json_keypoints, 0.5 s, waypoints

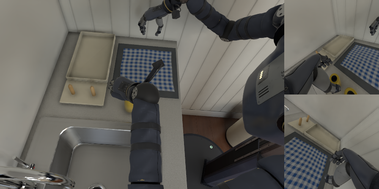R 534 -289 153, 0 0 -100, 98 21 0, 45, tips 15 17 124, 21 77 125, 4 78 125, -12 78 122, -27 80 109. L 505 41 146, -7 -38 -92, -98 19 0, 74, tips 15 -4 125, 21 -92 126, 4 -93 125, -12 -93 122, -27 -93 108. Base. Camera 368 406 742, 12 -52 -85, -94 -34 7
{"right": {"points": [533.4, -288.2, 273.2, 501.8, -295.7, 153.1, 565.5, -281.9, 153.2], "thumb": [15.0, 17.0, 123.9], "index": [21.0, 76.8, 125.0], "middle": [4.1, 77.6, 125.3], "ring": [-12.4, 78.1, 121.7], "little": [-27.5, 79.8, 109.1]}, "left": {"points": [513.8, 87.5, 256.6, 459.4, 50.0, 146.0, 551.5, 32.6, 146.3], "thumb": [15.1, -3.5, 125.1], "index": [21.0, -92.0, 125.8], "middle": [4.1, -92.6, 125.3], "ring": [-12.5, -93.2, 121.6], "little": [-27.3, -92.9, 107.9]}, "base": [0.0, 0.0, 0.000]}

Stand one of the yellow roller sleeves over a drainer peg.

{"right": {"points": [538.2, -286.8, 274.4, 507.1, -293.8, 154.3, 570.6, -280.0, 154.6], "thumb": [15.1, 15.9, 124.5], "index": [21.0, 77.2, 125.6], "middle": [4.0, 77.7, 125.4], "ring": [-12.5, 77.4, 121.7]}, "left": {"points": [509.2, 90.1, 251.2, 455.2, 52.0, 140.9, 545.7, 34.5, 141.1], "thumb": [15.1, -5.1, 124.3], "index": [21.0, -89.5, 125.7], "middle": [4.1, -88.6, 125.3], "ring": [-12.5, -89.2, 121.6], "little": [-27.6, -90.0, 108.5]}, "base": [0.3, 0.0, 0.001]}
